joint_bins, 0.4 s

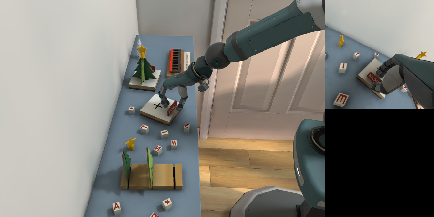R joints 2 7 120 13 11, 573 7 49, 7 11 -99, 98 -18 5, 29, tips 15 25 125, 20 69 125, 4 69 125. Torso joints 490. Base. Camera 428 679 660, 19 -71 -67, -97 -25 -1

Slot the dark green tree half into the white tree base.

128 126 126 132 128 79 128 128 128 128 128 128 128 128 128 128 128 128 128
